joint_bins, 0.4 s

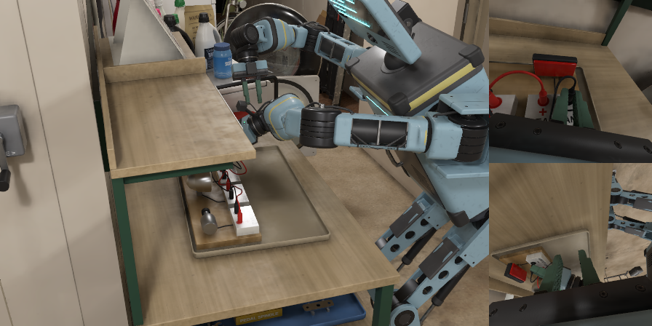R joints 138 75 -94 106 123 -86 -57, 452 -333 150, -2 49 -87, -100 0 2, 28. L joints 126 -13 -106 80 34 -70 -82, 593 -191 72, 84 -22 -49, -25 -97 1, 10. Torso joints 348. Base. Camera 803 1339 814, -16 -87 -46, -98 20 -2

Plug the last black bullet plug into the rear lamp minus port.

128 128 128 127 128 128 128 65 124 127 126 125 126 130 128 0 128 128 128 128
